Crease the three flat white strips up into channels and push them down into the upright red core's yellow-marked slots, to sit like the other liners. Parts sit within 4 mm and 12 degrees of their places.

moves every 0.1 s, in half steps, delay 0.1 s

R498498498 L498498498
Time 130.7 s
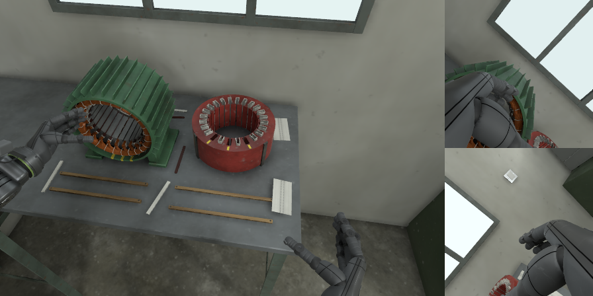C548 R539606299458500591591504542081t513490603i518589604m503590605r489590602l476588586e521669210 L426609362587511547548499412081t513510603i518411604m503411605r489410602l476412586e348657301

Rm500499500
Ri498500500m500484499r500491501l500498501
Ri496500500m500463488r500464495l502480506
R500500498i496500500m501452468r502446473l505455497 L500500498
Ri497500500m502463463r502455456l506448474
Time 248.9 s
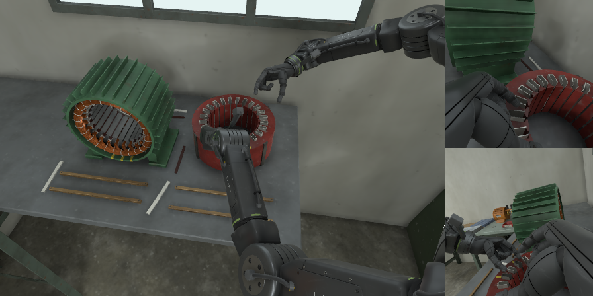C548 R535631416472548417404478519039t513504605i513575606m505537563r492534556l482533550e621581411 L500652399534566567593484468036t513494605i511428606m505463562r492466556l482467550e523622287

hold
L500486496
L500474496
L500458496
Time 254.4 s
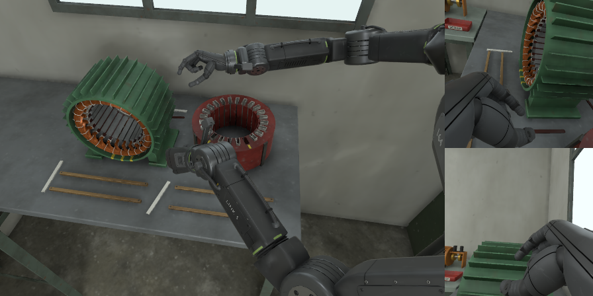C548 R477614416426550455433437540019t513518605i512561605m505537562r492534556l483533550e599603430 L476644374506566575599484506010t512477604i513445605m505463562r492466556l482467550e539620280

R509520587497548486500
R513530587495548482500
R519538585495546480500
R523546585493544476500
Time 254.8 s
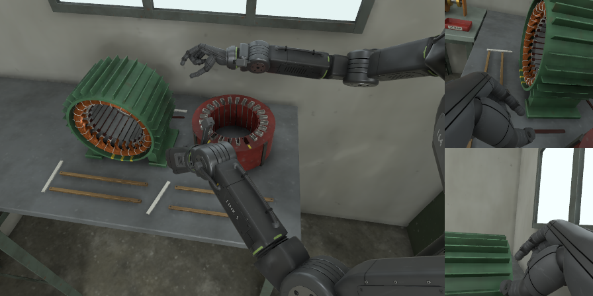C548 R478618433421557477442444559019t513518605i512561605m505537562r492534556l483533550e600617420 L476644374506566575599484506010t512477604i513445605m505463562r492466556l482467550e539620280

R527552582491540473500
R531558580490538471500
R536564574488534469500
R540570568486532467500
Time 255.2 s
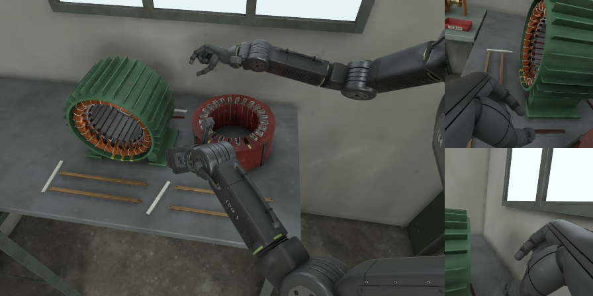C548 R482626446426566489449454572019t513518605i512561605m505537562r492534556l483533550e599619417 L476644374506566575599484506010t512477604i513445605m505463562r492466556l482467550e539620280

R545576563484528465500
R549580555480526463500
R551584551478522463500
R556586543476520463500
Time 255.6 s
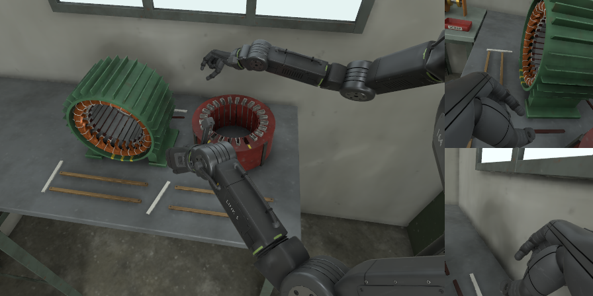C548 R489639457438578494454470584019t513518605i512561605m505537562r492534556l483533550e599619417 L476644374506566575599484506010t512477604i513445605m505463562r492466556l482467550e539620280

R558588535474518462500
R561586527472514462500
R561584520472512464500
R559578513472508466500
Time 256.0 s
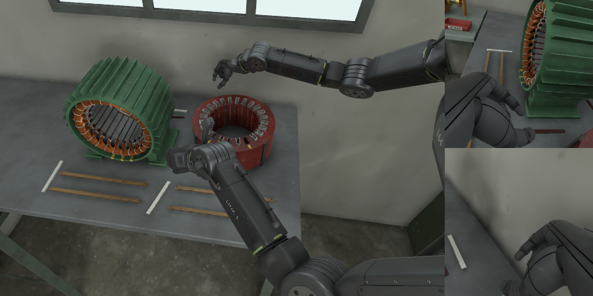C548 R500656464457589486460495591019t513518605i512561605m505537562r492534556l483533550e598617418 L476644374506566575599484506010t512477604i513445605m505463562r492466556l482467550e539620280

R554570505474506470500
R546556501477504477500
R534540498481504483500
R522522497489502489500
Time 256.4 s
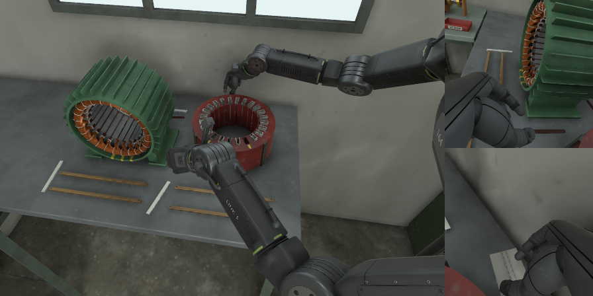C548 R508667465470592475463513592019t513518605i512561605m505537562r492534556l483533550e597616419 L476644374506566575599484506010t512477604i513445605m505463562r492466556l482467550e539620280

R512510497
R506502496
hold
hold
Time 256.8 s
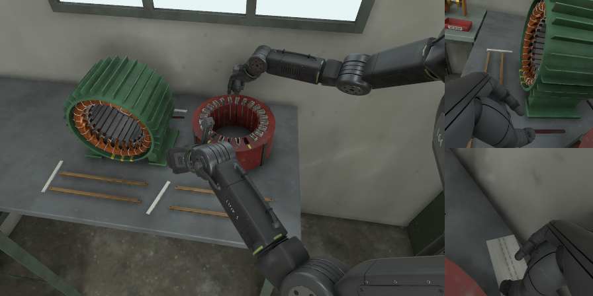C548 R510670465474592470465519592019t513518605i512561605m505537562r492534556l483533550e596616419 L476644374506566575599484506010t512477604i513445605m505463562r492466556l482467550e539620280

R498520500
R496542502
R496556500
R498552498
R502540498
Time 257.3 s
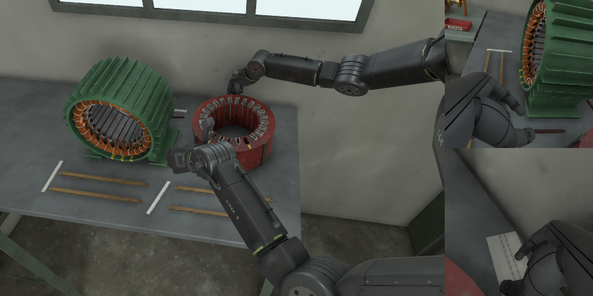C548 R510676466474592470465520592019t513518605i512561605m505537562r492534556l483533550e593616418 L476644374506566575599484506010t512477604i513445605m505463562r492466556l482467550e539620280

R502528498
R502518496
R502512496
R504504496500498498500
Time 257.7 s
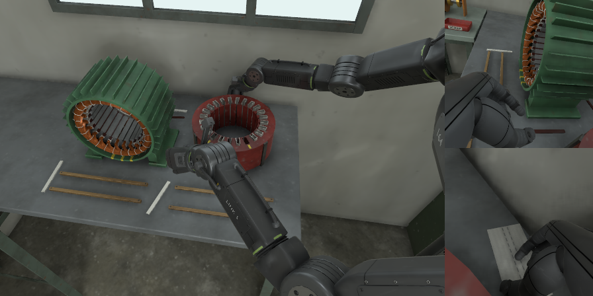C548 R510682466474592470465519592018t513518605i512561605m505537562r492534556l483533550e589615416 L476644374506566575599484506010t512477604i513445605m505463562r492466556l482467550e539620280

R508504494500496496500
R510504495500494494500
R514504493502492492500
R518504493503490490500
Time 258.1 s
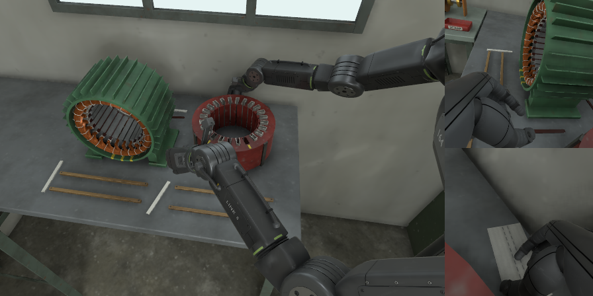C548 R510682466475592471464519591018t513518605i513561605m505537562r492534556l483533550e589615416 L476644374506566575599484506010t512477604i513445605m505463562r492466556l482467550e539620280

R521504491503488490500
R523504491503488490500
R525502491503488490500
R527502491503488488500
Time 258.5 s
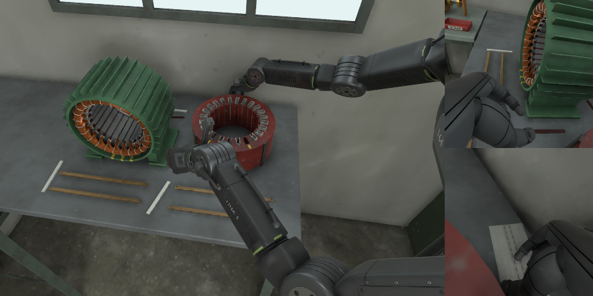C548 R512682465481594472459519589018t513518605i513560605m505537562r492534556l483533550e591616417 L476644374506566575599484506010t512477604i513445605m505463562r492466556l482467550e539620280

R529502490503488488500i499502501
R535502488503486488500
R541502486503488490500
R551504485503488490500
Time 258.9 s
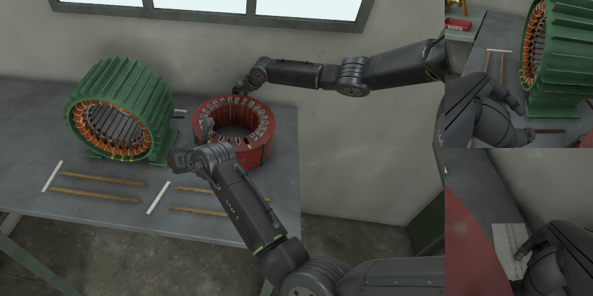C548 R516682464488595473454519587018t513517605i513560606m505537562r492534556l483533550e595617418 L476644374506566575599484506010t512477604i513445605m505463562r492466556l482467550e539620280

R559504483502492492500i499501500e563508516
R567506480500494494500
R571506478
R573506478i499501500
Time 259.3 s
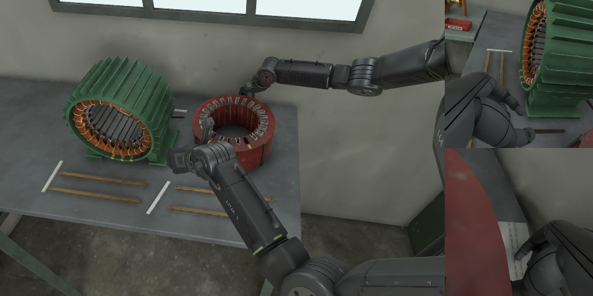C548 R525682462493596474450519585019t513517605i513561606m505537562r492534556l483533550e605618420 L476644374506566575599484506010t512477604i513445605m505463562r492466556l482467550e539620280

R575504478
R573504476
R573504476i499501500
R573504476
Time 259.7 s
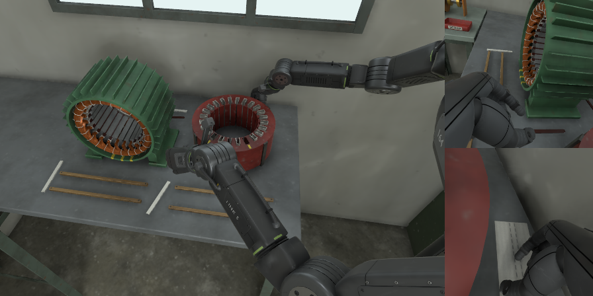C548 R536682460494596474449519584019t513517605i512561605m505537562r492534556l483533550e619619422 L476644374506566575599484506010t512477604i513445605m505463562r492466556l482467550e539620280

R573504476
R573504476
R573504478
R573504478
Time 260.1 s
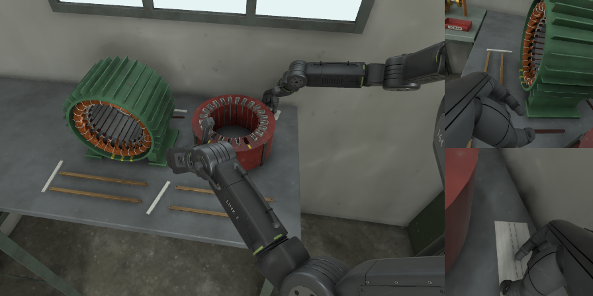C548 R547682456494596474449519584019t513517605i512561605m505537562r492534556l483533550e631617422 L476644374506566575599484506010t512477604i513445605m505463562r492466556l482467550e539620280

R573504478
R567504480
R557504481
R545504485
